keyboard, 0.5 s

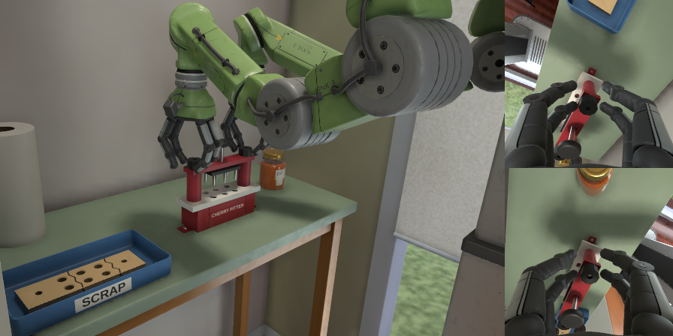R 6 284 960, 1 100 0, 93 -1 -36, 34, tips 18 -25 146, 18 25 147, -18 26 147, -18 -26 146. L -108 284 826, 0 100 0, -94 0 35, 35, tips 18 26 146, 18 -25 146, -18 -26 147, -18 26 146. Base. Camera 1246, 2 33 94, 100 -6 0

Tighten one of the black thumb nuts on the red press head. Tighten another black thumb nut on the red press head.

R> a8 q26 x34 thumb 0 26 -10 index 0 -38 -17 middle 0 -38 -18 ring 0 38 -17 L> d8 q26 x35 thumb 0 -27 -10 index 0 38 -16 middle 0 37 -17 ring 0 -37 -16
